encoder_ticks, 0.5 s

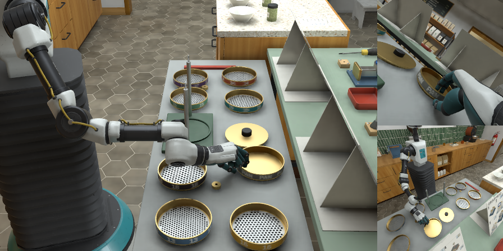R joints 18 36 68 71 -20 -40, 597 -494 26, 56 0 -83, 83 0 56, 21, tips 15 29 125, 24 65 125, 6 65 125, -10 40 66, -21 39 60. Torso joints 328. Base. Camera 189 -1520 878, 20 82 -54, 97 -25 -2
2253,2456,2823,2859,1819,1598,21,15,29,125,24,65,125,6,65,125,-10,40,66,-21,39,60,328,0,0,2048

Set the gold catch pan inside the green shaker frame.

2257,2455,2815,2869,1819,1585,12,15,34,124,24,61,125,6,60,125,-10,40,66,-21,39,60,328,0,0,2048
